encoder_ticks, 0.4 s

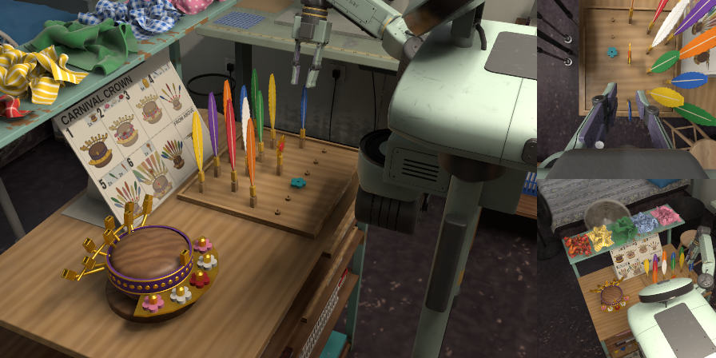R joints 89 108 -83 61 -56 112 71, 571 -426 231, 0 35 -94, 100 2 1, 30. Torso joints 605. Base. Camera 54 896 874, 35 -76 -56, -91 -42 1
3057,3281,1106,2746,1407,3325,2855,30,605,0,0,2048

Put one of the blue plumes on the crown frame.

2987,3271,1061,2590,1357,3345,2769,30,605,0,0,2048
